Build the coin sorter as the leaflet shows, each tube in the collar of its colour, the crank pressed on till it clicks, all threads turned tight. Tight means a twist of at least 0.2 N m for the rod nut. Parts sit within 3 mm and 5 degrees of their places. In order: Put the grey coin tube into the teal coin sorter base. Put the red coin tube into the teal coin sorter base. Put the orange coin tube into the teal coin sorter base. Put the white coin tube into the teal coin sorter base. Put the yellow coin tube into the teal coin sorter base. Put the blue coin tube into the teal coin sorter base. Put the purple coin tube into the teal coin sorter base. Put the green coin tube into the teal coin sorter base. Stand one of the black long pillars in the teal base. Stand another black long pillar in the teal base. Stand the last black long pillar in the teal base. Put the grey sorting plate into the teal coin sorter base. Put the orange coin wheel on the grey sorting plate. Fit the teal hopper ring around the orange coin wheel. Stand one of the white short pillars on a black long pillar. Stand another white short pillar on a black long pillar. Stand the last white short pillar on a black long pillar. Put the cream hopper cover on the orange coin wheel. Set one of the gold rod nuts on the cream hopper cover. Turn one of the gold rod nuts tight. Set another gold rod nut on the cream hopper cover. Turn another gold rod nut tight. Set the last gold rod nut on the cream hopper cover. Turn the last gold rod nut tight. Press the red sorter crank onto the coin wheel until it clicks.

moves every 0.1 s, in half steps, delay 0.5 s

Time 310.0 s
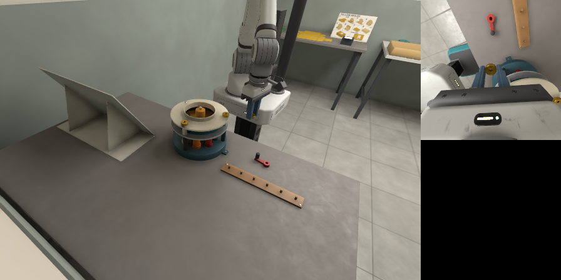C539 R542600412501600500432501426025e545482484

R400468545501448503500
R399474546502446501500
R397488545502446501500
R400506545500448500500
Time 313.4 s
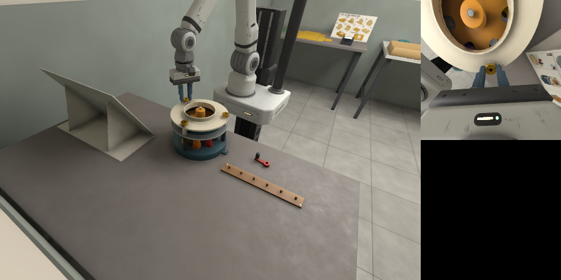C539 R478604442500600500408500462024e529482489

R502502497500598500500
R502502497500598500500
R502502497500598500500
R502502497500598500500
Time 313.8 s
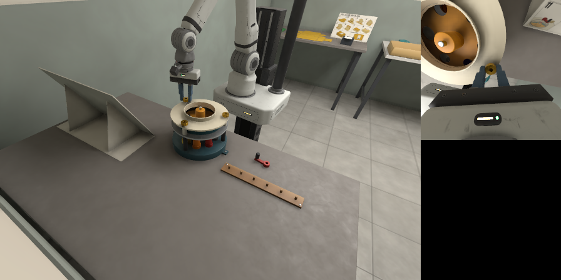C539 R479604442500600499405500531024e529482489

R502502497500598500500
R500502496500598500500
R500502496500598500500
R499502497500598500500
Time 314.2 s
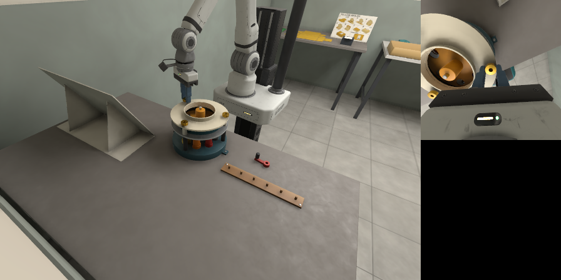C539 R479604441500600499448501586024e529482489

R499502497500598500500
R499502497500598500500
R499502497500598500500
R499502497500598500500
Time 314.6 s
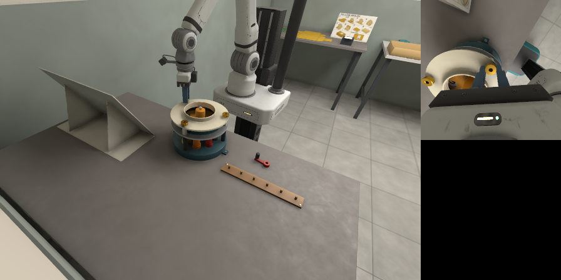C539 R479604441500600499517501599024e529482489

R499502497500598500500
R498502499500600500500
R498502499500600500500
R500502500500598500500
